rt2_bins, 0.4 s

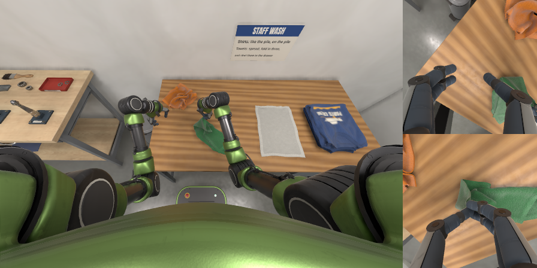R 580 -20 965, 13 0 -99, -50 -87 -6, 0, tips 0 -2 140, 12 2 143, -12 7 146. L 530 237 1003, 14 0 -99, 61 -79 9, 49, tips 0 34 145, 12 -33 147, -12 -33 147. Base. Head 0 63. Camera 97 1 1663, 45 0 -89, 0 -100 0

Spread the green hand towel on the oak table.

0 149 143 100 127 132 128 255 128 128 128 128 128 128 128 128 128 128 128 128 128 128 128 154 128 128 128 128 128 128 128 128 128 128 128 128 128 128
